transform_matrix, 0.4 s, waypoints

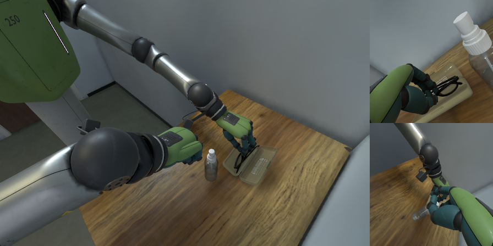R 516 -282 177, 8 7 -99, 57 82 10, 0, tips 33 78 95, 29 110 121, 5 41 64, -10 38 59, -22 38 55. L 692 -167 48, 32 -16 -94, -74 58 -35, 0, tips 14 -40 124, 24 -54 125, 5 -53 125, -10 -43 56, -22 -42 51. Camera 569 -498 532, -10 68 -72, 99 5 -9
right matrix: -0.820 0.566 0.082 0.516 0.572 0.817 0.070 -0.282 -0.028 0.104 -0.994 0.177; gripper: 0.000; thumb: 0.033 0.078 0.095; index: 0.029 0.110 0.121; middle: 0.005 0.041 0.064; ring: -0.010 0.038 0.059; little: -0.022 0.038 0.055
left matrix: -0.597 -0.737 0.317 0.692 -0.800 0.579 -0.158 -0.167 -0.067 -0.348 -0.935 0.048; gripper: 0.000; thumb: 0.014 -0.040 0.124; index: 0.024 -0.054 0.125; middle: 0.005 -0.053 0.125; ring: -0.010 -0.043 0.056; little: -0.022 -0.042 0.051

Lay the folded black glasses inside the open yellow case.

right matrix: -0.821 0.564 0.084 0.516 0.570 0.819 0.069 -0.282 -0.030 0.104 -0.994 0.177; thumb: 0.033 0.079 0.095; middle: 0.005 0.040 0.064
left matrix: -0.598 -0.736 0.316 0.692 -0.799 0.580 -0.160 -0.167 -0.066 -0.349 -0.935 0.048; gripper: 0.004; thumb: 0.015 -0.037 0.124; index: 0.023 -0.057 0.125; middle: 0.006 -0.057 0.125; little: -0.021 -0.041 0.052
